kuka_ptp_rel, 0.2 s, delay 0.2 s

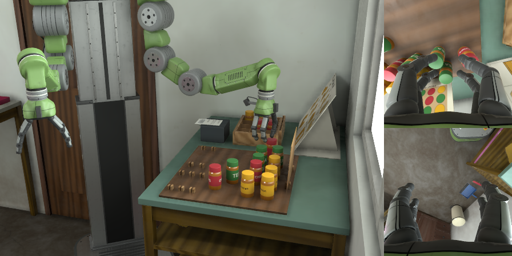R joints 9 -25 89 53 111 159 11, 462 -260 1021, 0 0 -100, 0 100 0, 126, tips 18 -74 147, 18 74 147, -18 74 147, -18 -74 147. L joints 47 3 45 61 126 141 26, 396 530 924, 0 0 -100, -60 80 0, 40, tips 19 28 146, 18 -28 147, -18 -28 147, -18 27 146. Torso joints 777. Base. Camera 1774 -181 1502, -90 28 -33, 30 95 -2

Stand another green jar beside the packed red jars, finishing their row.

L: PTP_REL {A1 -1.05, A2 0.52, A3 -0.80, A4 0.67, A5 -0.58, A6 0.84, A7 4.94}
L: GRIP(40.1)
